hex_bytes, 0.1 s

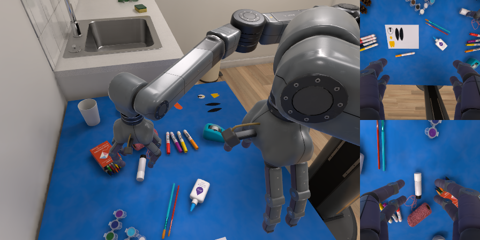R -134 575 425, -6 100 0, -100 -6 -1, 69, tips 22 -45 176, 22 44 176, -22 44 176, -22 -44 176. L 155 375 232, 0 100 0, -23 0 97, 151, tips 22 88 176, 22 -88 176, -22 -88 176, -22 88 176. Camera 670, 1 69 73, 100 -1 0

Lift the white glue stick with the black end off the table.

7927E38B98377FE800AB68007908278008C48338008C483380073C833800800800800800800000800800800800800800800800800800800800
